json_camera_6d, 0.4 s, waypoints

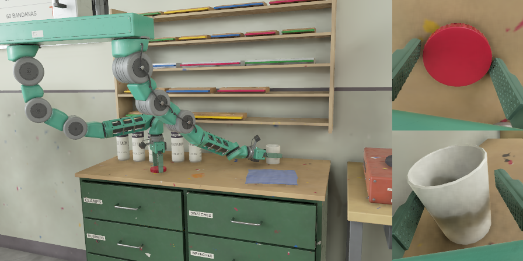R 405 120 1926, 93 7 37, 35 15 -92, 90. L -188 187 1847, 4 99 17, -36 -14 92, 89. Base. Camera 504, -3 -99 -17
{"right": {"position": [0.405, 0.120, 1.926], "rotation": [0.119, -0.987, -0.112, 0.352, 0.147, -0.924], "gripper": 0.090}, "left": {"position": [-0.188, 0.187, 1.847], "rotation": [-0.931, 0.094, -0.352, -0.363, -0.144, 0.921], "gripper": 0.089}, "base": [0.000, 0.000, 0.000]}

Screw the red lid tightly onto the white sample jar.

{"right": {"position": [0.405, 0.120, 1.926], "rotation": [0.120, -0.987, -0.111, 0.353, 0.147, -0.924], "gripper": 0.061}, "left": {"position": [-0.188, 0.187, 1.847], "rotation": [-0.931, 0.094, -0.353, -0.363, -0.144, 0.921], "gripper": 0.069}, "base": [0.000, 0.000, 0.000]}
